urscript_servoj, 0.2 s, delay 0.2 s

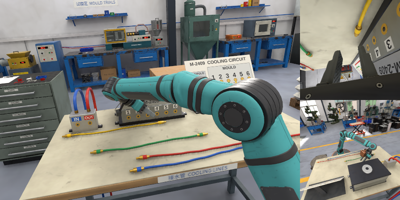R joints -27 26 74 -43 95 110, 846 236 937, 12 -71 -70, 98 17 0, 30. Camera -12 447 1344, 91 -22 -36, -27 -96 -7
servoj([-0.4795, 0.4547, 1.2998, -0.7581, 1.6526, 1.9180])
rq_move(185)

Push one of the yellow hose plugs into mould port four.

servoj([-0.4693, 0.4773, 1.3188, -0.7750, 1.6703, 1.9800])
